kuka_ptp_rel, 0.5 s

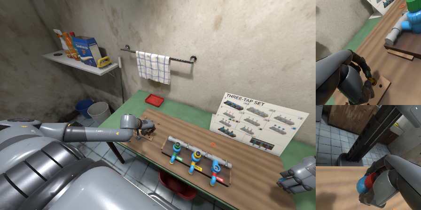R joints 46 81 -55 93 120 -95 -120, 452 -381 179, 2 1 -100, -77 64 -1, 36, tips 17 20 124, 26 73 125, 6 71 124, -14 43 56. L joints -10 78 -35 127 21 -33 44, 426 276 76, 1 0 -100, -93 37 -1, 0, tips 17 -34 108, 24 -52 109, 6 -44 67, -13 -41 60. Torso joints 743. Base. Camera 122 40 702, 63 35 -69, 48 -88 0

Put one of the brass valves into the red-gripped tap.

R: PTP_REL {A1 -0.06, A2 -0.12, A3 -0.06, A4 -0.17, A5 -0.09, A6 0.05, A7 -0.13}
R: GRIP(20.8)
L: PTP_REL {A1 1.57, A2 2.06, A3 0.56, A4 2.15, A5 2.64, A6 -1.35, A7 0.00}
SET_torso({t1 1.0})
